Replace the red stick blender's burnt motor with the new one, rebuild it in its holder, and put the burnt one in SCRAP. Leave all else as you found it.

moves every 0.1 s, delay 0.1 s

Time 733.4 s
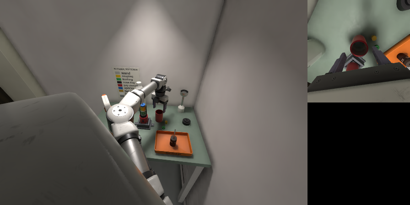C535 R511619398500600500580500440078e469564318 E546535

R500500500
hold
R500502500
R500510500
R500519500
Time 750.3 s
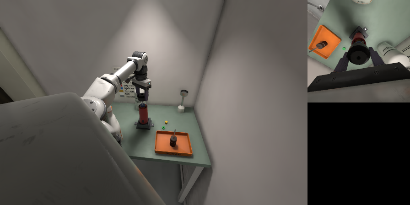C535 R483585386500600500423500564059e456545302 E546535

R500520500
R500521500
R500520500
R500518500
R500514500
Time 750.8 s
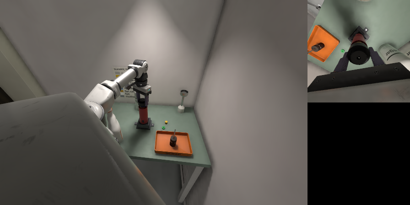C535 R483595386500600500423500564059e453549301 E546535

R500509500
R500505500
hold
hold
R500502500500520500500
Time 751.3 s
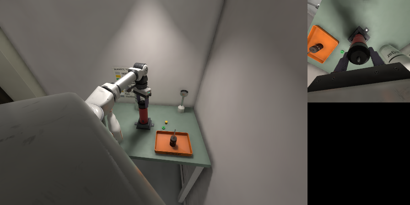C535 R483598386500600500423500564059e452551301 E546535

R500502500500541500500
R501502500500554500500
R501502500500556500500
R501502500500557500500
R500502500499558500500
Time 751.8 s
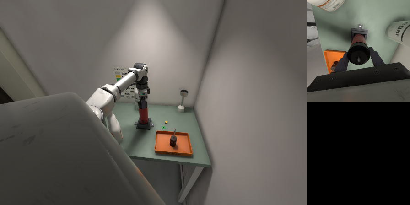C535 R483598386500600500486500599059e452553302 E546535

R500502500499558500500
R500502500499557500500
R500502500499557500500
R500502500499558500500
R501502500499558500500
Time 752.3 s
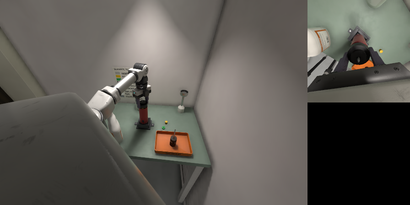C535 R483598386500600501575499566059e451556302 E546535

R501502500499557500500
R500502500498557500500
R500502500498557500500
R500502500499558501500
R500502499499558501500e501497500
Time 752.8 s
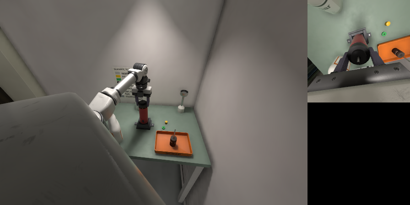C535 R483598386501600501596500473059e451559303 E546535

R500502500499557501500
R500502500499557501500
R500502500499557501500
R500502500499557501500
R500502500499557501500
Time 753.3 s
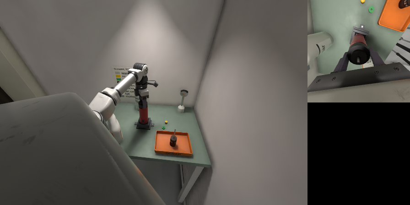C535 R483598386500600501530501405059e451559303 E546535

R500502500499558501500e501497500
R500502500499558501500e501492498
R500502500499557501500
R500502500499557501500
R500502500499557501500
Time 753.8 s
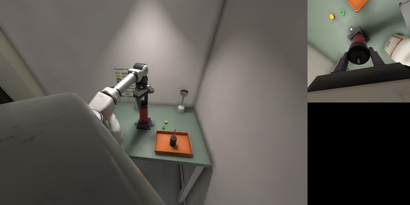C535 R483598386500600501437501423059e451558303 E546535

R500502500499557500500
R500502500499556500500
R500502500499553501500
R500502500500547501500
R500502500500530501500
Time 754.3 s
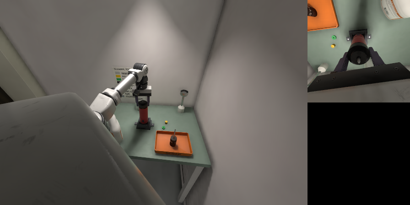C535 R483598386500600500400500506059e451560304 E546535

hold
hold
hold
R500502500500501500513
hold
hold
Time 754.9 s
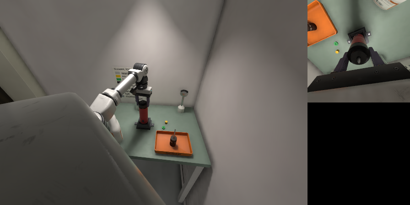C535 R483598386501600500403501525059e451561304 E546535

hold
hold
hold
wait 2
R500500500500479500500
R500500500500458500500
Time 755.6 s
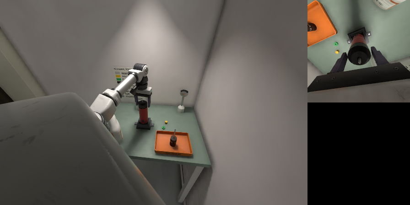C535 R483599386500600500403500525072e451561304 E546535

R499500500500446501500
R500499500500444501500
R500499500501443500500
R500500500501443500500
R499500500501444500500
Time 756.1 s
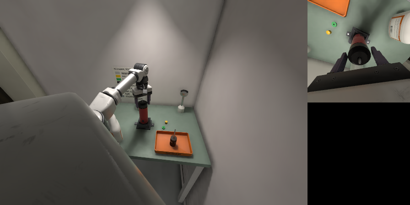C535 R483598386500600500418500443072e451559303 E546535

R500500500501444500500
R500500500500443500500
R500500500500443500500
R500500500501443500500
R500500500501444500500
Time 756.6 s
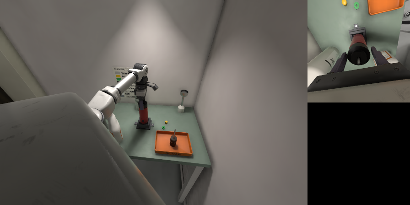C535 R483598386500600500503500400072e452556303 E546535

R500500500501444500500
R500499500500443500500
R500499500500443500500
R500500500501443500500
R500500500501443500500
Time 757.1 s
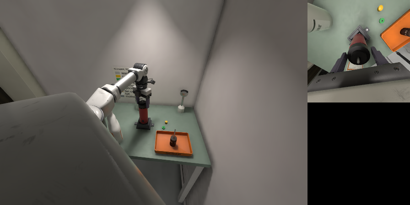C535 R483598386500600500585500448072e452553302 E546535

R500500500500443500500
R500500500500444500500
R500500500501444501500
R500500499501443501500
R500499500501443500500
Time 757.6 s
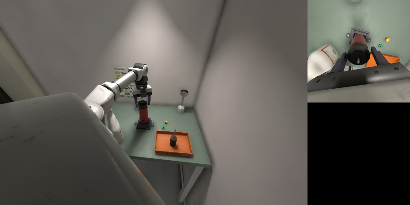C535 R483598386500600500590500543072e453549301 E546535

R499499500500443500500
R500500500500443500500e500502501
R500500500500444500500
R500500500501444500500
R500499500501443500500e499501500
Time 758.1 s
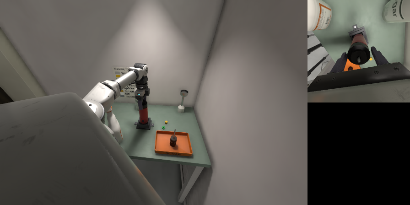C535 R483598386500600500513500599072e453547300 E546535

R501500500501444500500
R500501500500447500500
R499500500500454500500
R500499500500471500500
R500500500500488500500
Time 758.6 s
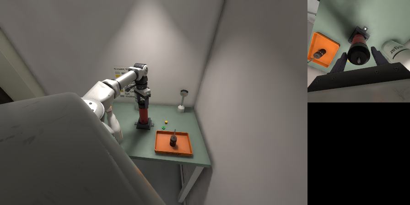C535 R483598386500600500428500570072e454545300 E546535

hold
hold
R500500500500500500480
hold
hold
hold
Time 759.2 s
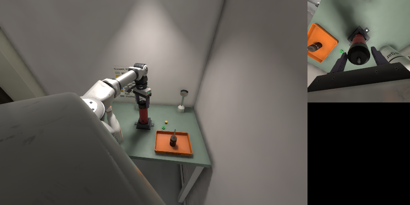C535 R483598386500600500421500561072e454544300 E546535

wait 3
R500500500500501500490
hold
R500500500500500500500
hold
hold
R500500500500520500500e497507501
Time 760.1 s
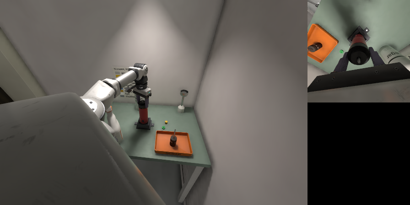C535 R483598386500600500421500562060e454544300 E546535

R500500500500541500500
R500500500499554500500
R500500500499556500500
R500500500499556500500
R500500499499556500500
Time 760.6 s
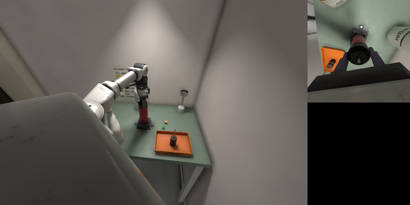C535 R483598386500600500475500597059e453548301 E546535

R500500499499557500500
R500501499499557500500
R500501500499556500500
R500501500499556500500
R500501500498557500500
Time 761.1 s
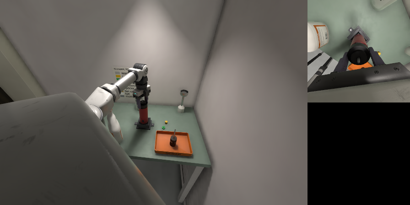C535 R483598386500600501567499574059e452552301 E546535

R500501500499557501500
R500501499499557501500
R500501499499556501500
R500501500499556501500
R500501500499557501500
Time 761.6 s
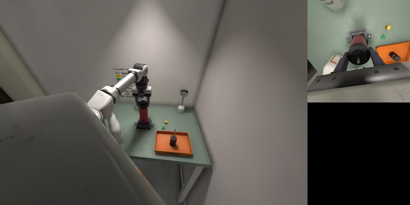C535 R483598386501600501599499485059e451556302 E546535

R500501500499557501500
R500501500499557501500
R500501500499556501500
R500501500499556501500
R500502500499557500500
